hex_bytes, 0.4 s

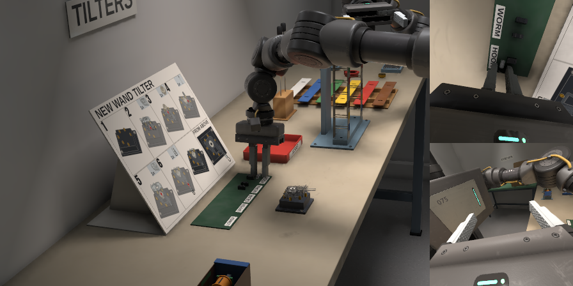R 365 317 1673, 7 7 -99, -100 0 -7, 110. L 71 656 1632, -6 99 -13, -91 0 41, 18. Base. Camera 672, -2 33 94, 100 6 0

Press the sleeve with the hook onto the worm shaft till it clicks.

8008008008008008000008097FA7BC800800800FFF800800800
